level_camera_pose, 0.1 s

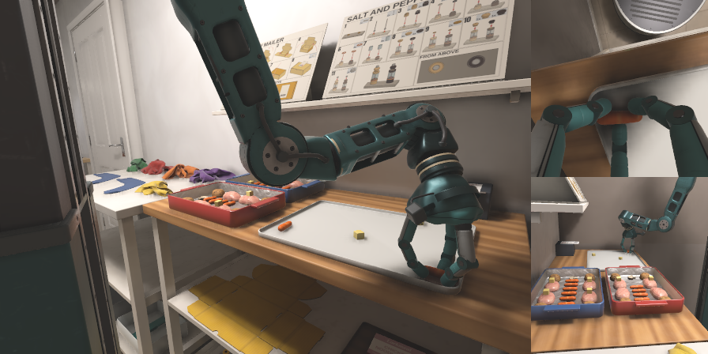R 270 251 410, 0 100 0, -12 0 99, 24, tips 0 -20 152, 18 10 152, -18 10 152. Base. Camera 270, -1 19 98, 100 5 0
R568563352500600500488500599024t500500500i500500500m500500500 B500500500

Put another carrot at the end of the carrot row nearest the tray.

R567563352500600500488500599017t500505500i496498500m501499500
